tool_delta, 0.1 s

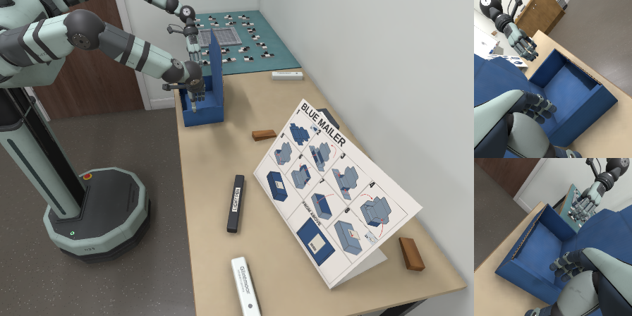R -148 608 879, -1 100 -2, 3 2 100, 61, tips 12 2 104, 17 77 105, 3 76 105, -10 77 102. L -189 608 1188, 0 100 0, -32 0 95, 62, tips 13 -2 104, 18 -77 105, 4 -77 105, -10 -77 102. Base. Camera 1511, 1 71 70, 100 -1 0

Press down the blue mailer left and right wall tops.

R488499526500500490501t500500500i500500500m500500500r500500500 L512495525500500492500t500500500i500500500m500500500r500500500 B500500500
